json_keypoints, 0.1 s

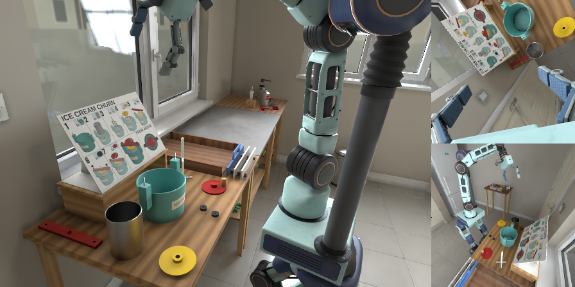R 426 229 617, 55 -3 -84, -81 21 -54, 138. Base. Camera -73 742 687, 46 -79 -40, -86 -51 4
{"arm": {"points": [359.9, 232.7, 717.0, 489.9, 212.4, 659.4, 361.3, 246.0, 574.0]}, "base": [0.0, 0.0, 0.000]}

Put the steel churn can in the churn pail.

{"arm": {"points": [369.8, 236.6, 682.9, 498.3, 208.0, 625.3, 368.6, 235.1, 539.3]}, "base": [-0.1, -0.2, 0.000]}
